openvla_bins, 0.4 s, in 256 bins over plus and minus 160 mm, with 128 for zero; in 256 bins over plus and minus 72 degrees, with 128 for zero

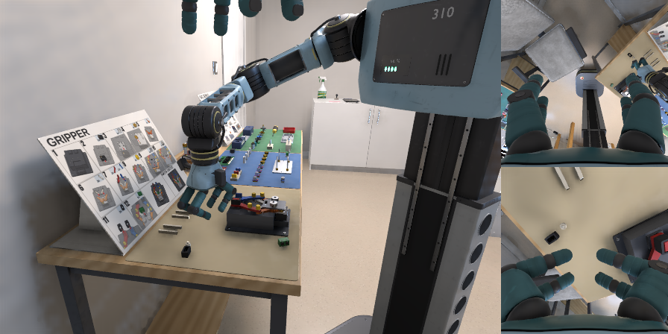R -96 114 664, 1 94 34, 61 -27 74, 27, tips 19 -22 109, 19 22 109, -19 22 109, -19 -22 109. L -17 -141 262, 0 94 33, -50 -29 82, 112, tips 19 66 131, 19 -66 131, -19 -66 131, -19 66 131. Base. Camera 401, 0 -94 -33

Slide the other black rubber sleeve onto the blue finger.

110 166 113 128 92 116 63 128 128 128 128 128 128 128 128 128 128 128 128 128 128 127 128 128 128 255 128 128 128 128 128 128 128 128 128 128 128 128 128 128 128
